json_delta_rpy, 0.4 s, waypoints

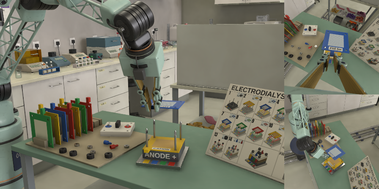R 861 -349 1090, 7 52 -85, 99 -14 0, 16. Base. Camera 1005 -1465 1397, -15 96 -23, 99 15 -3

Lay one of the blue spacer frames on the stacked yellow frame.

{"arm": {"position": {"x": -0.4, "y": -0.1, "z": -98.2}, "rotation": {"roll": 0.8, "pitch": -0.2, "yaw": -0.4}, "grip": 0.06}, "base": {"forward": 0.0, "left": 0.1, "turn_left": 0.0}}
